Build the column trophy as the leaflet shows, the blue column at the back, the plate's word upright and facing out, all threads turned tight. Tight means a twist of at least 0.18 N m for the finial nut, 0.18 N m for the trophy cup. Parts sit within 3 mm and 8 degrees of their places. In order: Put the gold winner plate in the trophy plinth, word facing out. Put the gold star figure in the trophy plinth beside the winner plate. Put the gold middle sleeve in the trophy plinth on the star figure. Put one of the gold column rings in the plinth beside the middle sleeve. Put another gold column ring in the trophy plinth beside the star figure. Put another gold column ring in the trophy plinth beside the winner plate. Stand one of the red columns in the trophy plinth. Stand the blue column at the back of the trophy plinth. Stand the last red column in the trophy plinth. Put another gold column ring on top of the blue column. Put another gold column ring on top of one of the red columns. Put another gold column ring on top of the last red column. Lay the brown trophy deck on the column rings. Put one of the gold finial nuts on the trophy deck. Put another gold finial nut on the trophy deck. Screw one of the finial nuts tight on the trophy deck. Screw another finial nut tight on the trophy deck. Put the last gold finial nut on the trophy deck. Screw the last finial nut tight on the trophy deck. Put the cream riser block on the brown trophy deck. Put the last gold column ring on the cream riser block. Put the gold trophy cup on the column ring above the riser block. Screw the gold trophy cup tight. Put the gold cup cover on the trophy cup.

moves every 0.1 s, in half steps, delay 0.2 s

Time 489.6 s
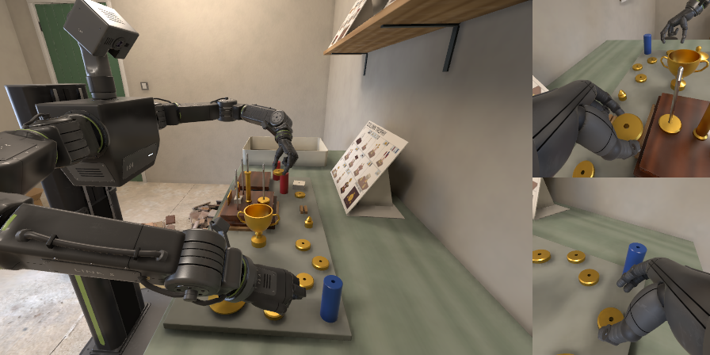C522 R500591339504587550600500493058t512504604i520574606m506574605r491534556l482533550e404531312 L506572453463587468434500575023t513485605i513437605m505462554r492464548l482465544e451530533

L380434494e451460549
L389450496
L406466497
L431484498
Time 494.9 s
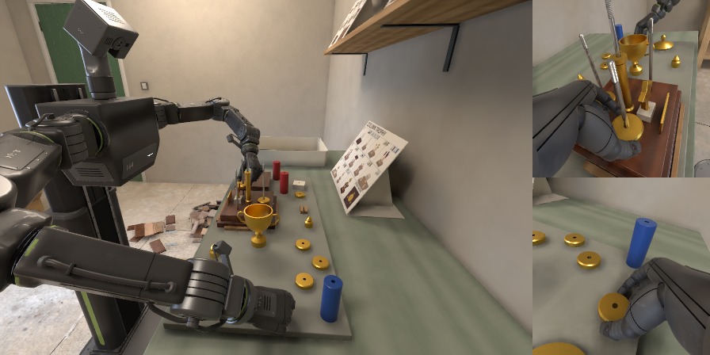C522 R500603339504587550600500493027t513510605i513562605m505537563r491534556l482533550e407536313 L476587451462587468435499576023t513486605i513437605m505463556r491465550l482466545e441531546

Rt500507499i501492498m500500498r500500498l501500499 L496522501t500497500i500502500e503504497
Rt500512499i501488497m500500497l501500498 L498508501499500498500t501500500i500501500
Rr500500497 Lt501501500i500499500
Rt501513498i501488497m500500497l500500498 Lt500502500i500498500
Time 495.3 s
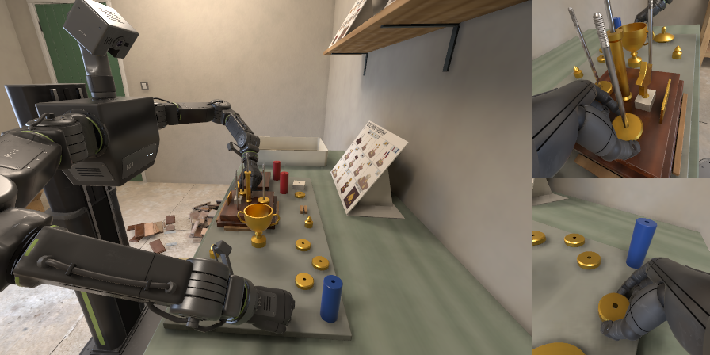C522 R500603339504587550600500492026t513511604i513560605m505537561r491534555l482533549e407535313 L476593451462587468435499576024t513486605i513436605m505463556r491465550l482466545e442534545

Rt501513498r500500498l500500498 Lt500502500i500497500
Rm500500497r500500498 Lt500503500i500497500
Rt500511499i501489498r500500498l501501498 Lt499509500i500491500m500500503r500500502l500500501
Rt500509499i501491499m500500497r500500498 Lt499510500i500490500m500500504l500501502
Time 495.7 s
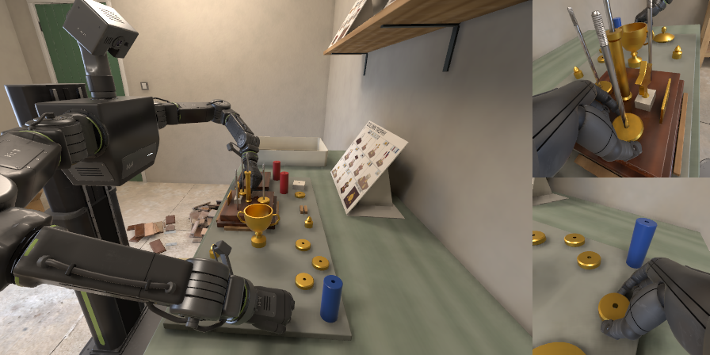C522 R500603339504587550600500492025t513511604i512560605m505537558r491533552l482533546e407535313 L476593451463587468435500576026t514488605i513435605m505463556r491465550l482466545e442534545

Rr500500498l500500498 Lt499509499i500490499m500500505l500502503
Rm500500498r500501498l500500498 Lt499505499r500500502
R499492502m500501498 L499494502t499501500i499500500m500500503r500501504l500500503
R499482502 L499484502t500494501i500507501m500500501r500501503l500499502
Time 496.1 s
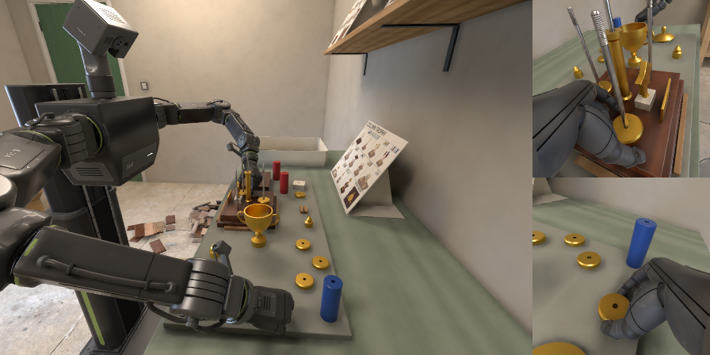C522 R500603339504587550600500492025t513511604i512560605m505537555r492533550l482534544e407535313 L476593451463587468435500576041t513497604i513424605m505463560r491465552l482468548e442534545

R496464514 L502472508t500489501i500512501m500500498r500500499l501499499
R493444533t500507499i501493498r500501499l500501500 L507460519503498495500t501487500i501513500
R487428560t500506500i501494499m500500501r500501500l500501501 L518454541506494492500t500502500i500499500m500500501r500501501l500500501
R482418586500498500500t500507500m500499502l500500501 L531452568511492487500t500504500r500500501
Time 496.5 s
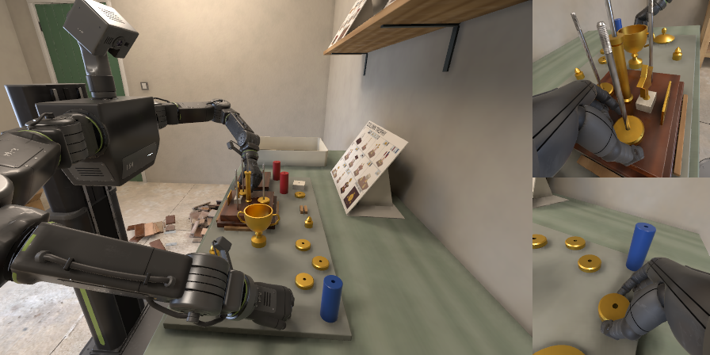C522 R500600340504587550600500492026t513511604i512560606m505538553r492534548l482534543e406535313 L477591451463587468435500576030t513491605i513432606m505463561r492466554l482467549e441534545

R476416606500496500500t500509500i501493499 L544456592516488483500r500500502
R471416618500492500500t500510499i501491498 L553462610519486480500r500500501
R464418624500488500500t500511499i501489498m500501499r500501499l500500499 L558466619521484480500e453476534
R460420625500486500500t501512498i502488497l500501499 L561472622521484478500
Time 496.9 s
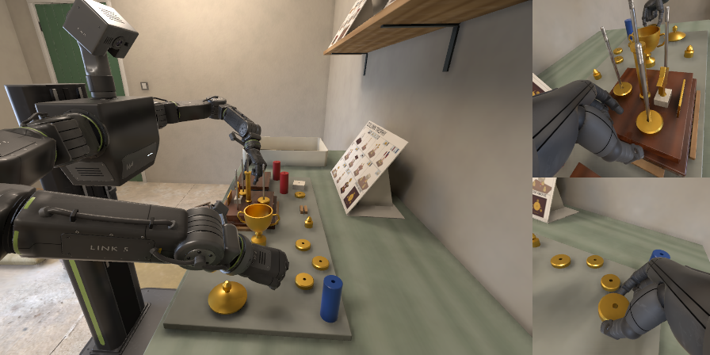C522 R497587355503587550600500494025t513511605i512560605m505537555r492535549l482534544e403528312 L483584464472592473431500572033t513492605i513429606m505463562r492466555l482467550e435530551

R456422624502486499500t501513498i502487497m500501498 L561476624523484479500
R451424624502486499500 L561478624523484479500
R449426624502486499500r500500499 L563478624525484478500
R447430625500484500500e531464516 L563478624526484480500
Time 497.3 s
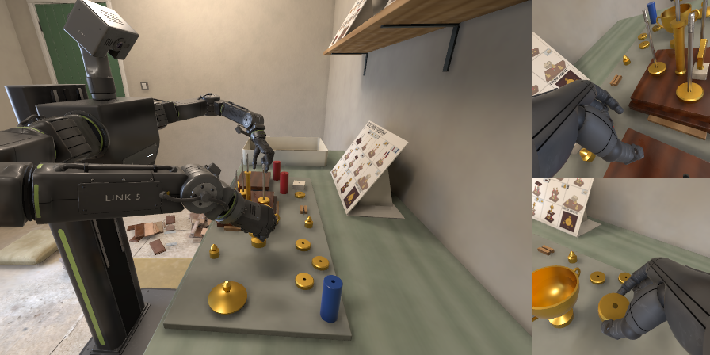C522 R491576371500587550600500500025t513511605i513560605m505538553r492536548l482535543e403526312 L492580480483596480425500567033t513492605i513429606m505463562r492466556l482467550e429528555

R448432627501484502500e538458518 L560478620524486481500
R450436628501484502500e549452526 L556478611522486483500
R453440629501486502500e557450532 L547480593519488486500
R456444635502486499500e568448543 L534486569516490489500
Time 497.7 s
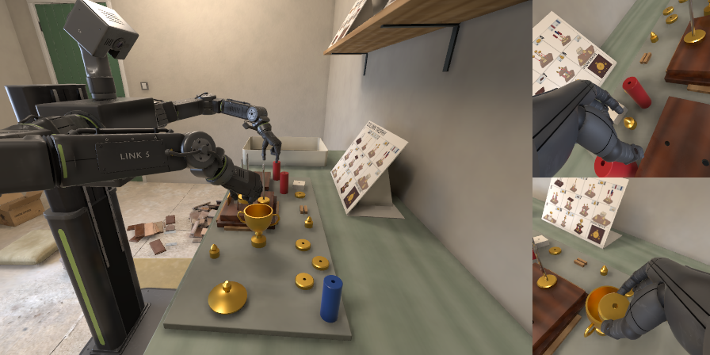C522 R484565390497587549600500508025t513511605i513560605m505538553r492536547l482535543e407521314 L502577499494599491420500560033t513492605i513429606m505463562r492466556l482467550e424527558

R462454631502486499500e573448552 L522490544510494493500
R468462623502486499500 L511494524
R476476600
R483488573500492500500
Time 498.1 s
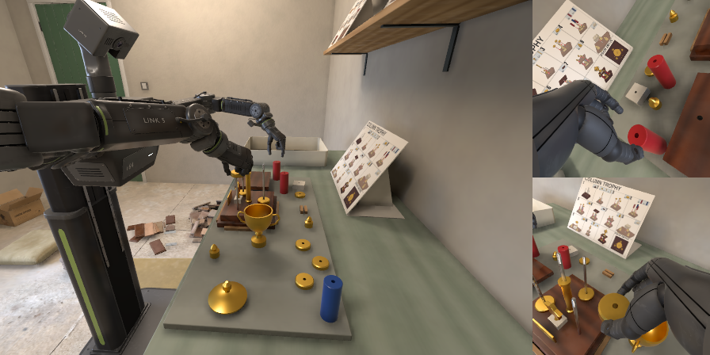C522 R477557411493587549599500515025t513511605i513560605m505538553r492536547l482535543e416513320 L508575510499600499417500556033t513492605i513429606m505463562r492466556l482467550e423526558

R490498544
R494502522502498499500
R496502507t501509499i501491498
R496500501t501506499i501494499m500500501r500500501
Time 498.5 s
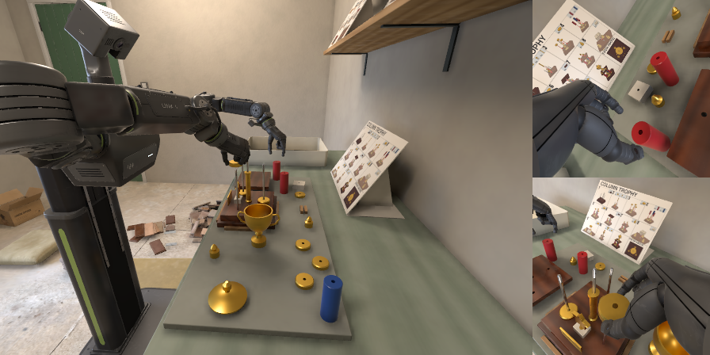C522 R475555422491587548598500519025t513511605i513560605m505538553r492536547l482535543e424509327 L508575511500600500417500556033t513492605i513429606m505463562r492466556l482467550e423526558

Rm500499502l501499501
Rr500499502
Rt500507500m500499502l500499502
hold
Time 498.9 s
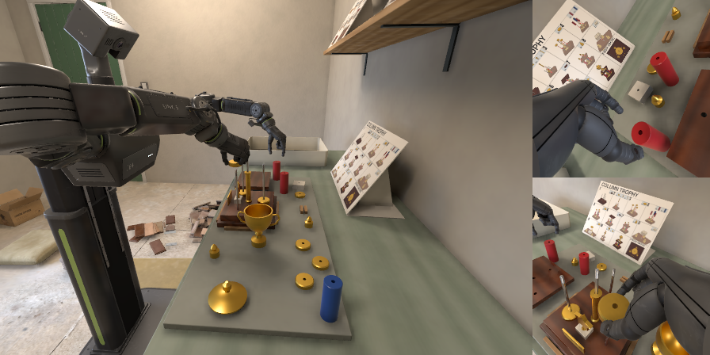C522 R475556423491587549598500519026t513511604i513560605m505537554r492536548l482534544e425509328 L508575511500600500417500556033t513492605i513429606m505463562r492466556l482467550e423526558

hold
R498500494 L499498496
hold
L499498496
hold
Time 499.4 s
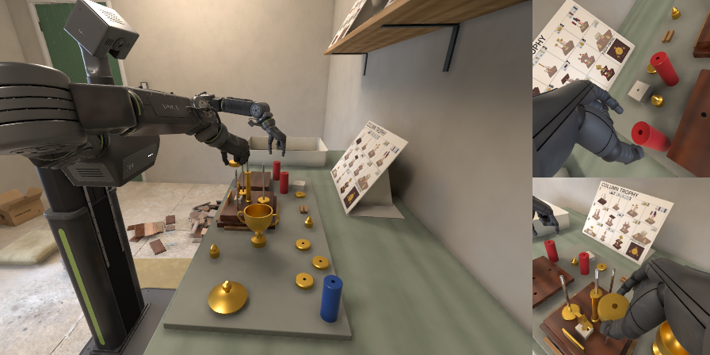C522 R475556423491587549598500519026t513511605i513560605m505537556r492535549l482534545e425509327 L508575511500600500417500556033t513492605i513429606m505463562r492466556l482467550e423526558

hold
R498508499
R498518501501500502500
R498520501
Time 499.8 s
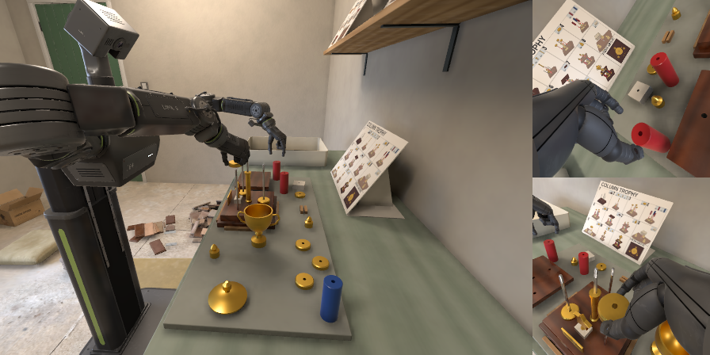C522 R475556422491587549598500519026t513511605i513560605m505537556r492535549l482534545e425509327 L508575511500600500417500556033t513492605i513429606m505463562r492466556l482467550e423526558

R498518501
R498514499
R498512499
R498512499
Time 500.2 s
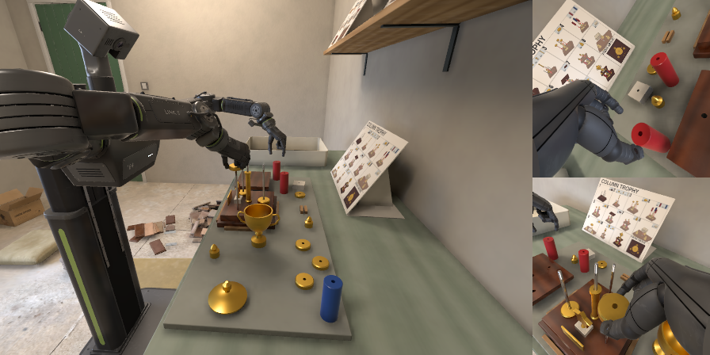C522 R475559422490586549598501519026t513511605i513560605m505537556r492535549l482534545e426510327 L508575511500600500417500556033t513492605i513429606m505463562r492466556l482467550e423526558

R498512499
hold
hold
hold
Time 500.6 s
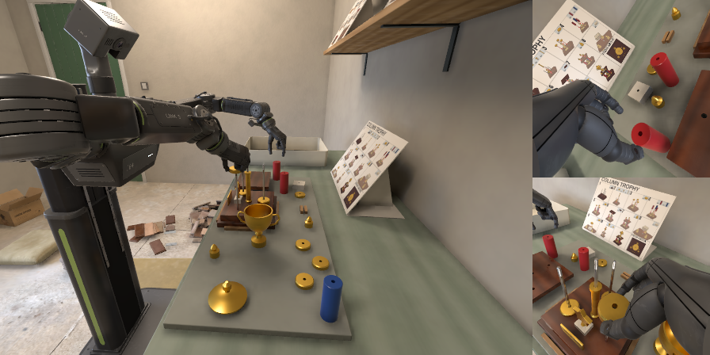C522 R475561422490586549598501519026t513511605i513560605m505537556r492535549l482534545e426512327 L508575511500600500417500556033t513492605i513429606m505463562r492466556l482467550e423526558

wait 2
Lt499502500i501497500m500500504
Lt499507500i503493501m499498517
Lt500513499i504487500m499481535
Lt501512499i505488499m500454536
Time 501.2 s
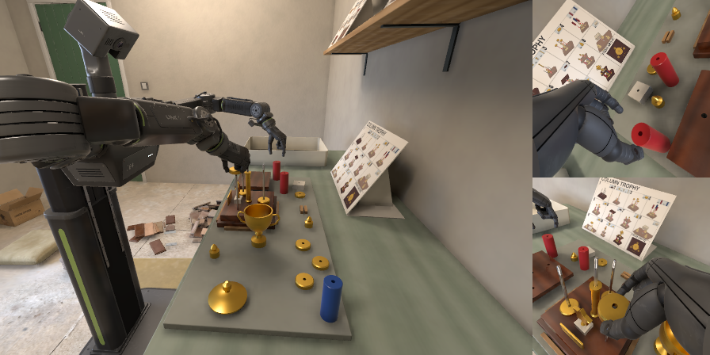C522 R475561422490586549598501519026t513511605i513560605m505537556r492535549l482534545e426512327 L508575511500600500417500556035t513493605i513427606m505464565r492466556l482467550e423526558

Lt501510499i504492499m501456523
Lt500507499i503494499m501471507
Lm501486500
Lm500492500
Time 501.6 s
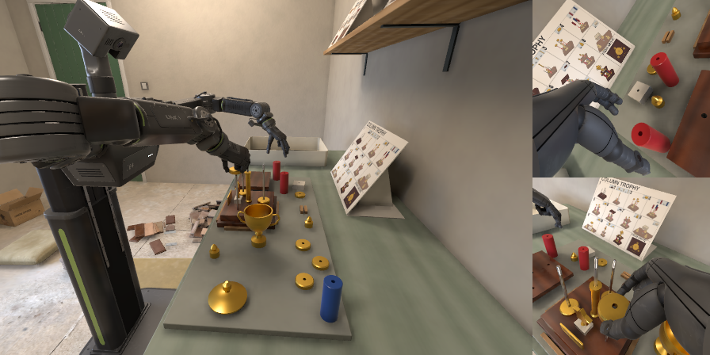C522 R475561422490586549598501519026t513511605i513560605m505537556r492535549l482534545e426512327 L508575511500600500417500556078t513508604i519413605m505421605r492466556l482467550e423526558

Rr500500501 L498500499t500498501i500503501m500503500
R498504499t501508499 L498510499t500492501i500508500m500511500
R498510499r500501500 L498522499501500498500t500489501i500511500
R498514499l501500499 L498538499t500489501i500509500m500511500
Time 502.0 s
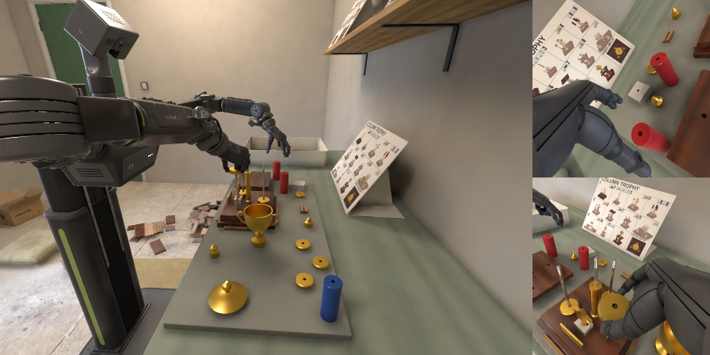C522 R475561422490586549598501519026t513511605i513560605m505537556r492535550l482534545e426512327 L508575511500600500417500556080t513509604i520414605m505415606r492466556l482467550e423526558

R498516501i500493498m500501499 L498550499i500503500m500505500
R498514501r500500499 L498552499t500496499i500504500m500505500
R496516501 L498546499t499503499m500505500
R498526499e506510500 L498534499t499500499i500503500m500505500
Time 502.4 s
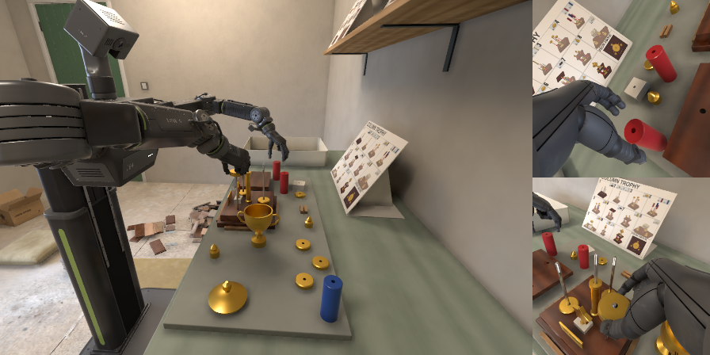C522 R475563422490586549598501519026t514511604i512560605m505537555r492536549l482534544e427513327 L508581511501600500417500556058t513496606i520425606m505427606r492466556l482467550e423528558

R498538499e508516500 L498522499t500498500i500504500m500505500
R498556499e513530501 L498512499t500498500i500504500m500505500
R498568499e515540502 Lt500497500i500504500m500506500
R498576499e515548500 Li500504500m500506500
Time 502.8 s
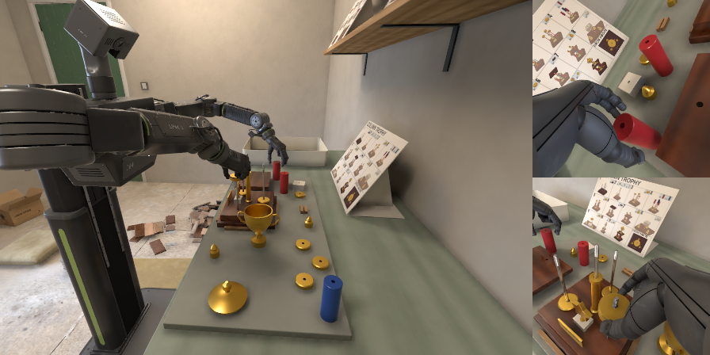C522 R475567422490586549598501519026t514511604i512560605m505538555r492536549l482534544e428514327 L508586511501600500417500556052t513496605i520430606m505433606r492466556l482467550e424529558

R498580499t499508499e515550502 Li500505500m500506500e504494499
R498582499e516554504 Lt500497500i500505500m500506500
R498580499e513552503 Lt500497500i500505500m500506500
R496574499e512552505 Lt500496500i500506500m500506500
